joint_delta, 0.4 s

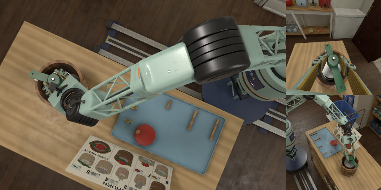R joints 5 45 92 -66 38 -70, 971 -275 286, 30 -59 -75, -89 -46 0, 53. Torso joints 215. Base. Camera 738 70 1506, -6 -13 -99, -93 37 1

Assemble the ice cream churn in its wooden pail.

R499514508465492537490 B500500500
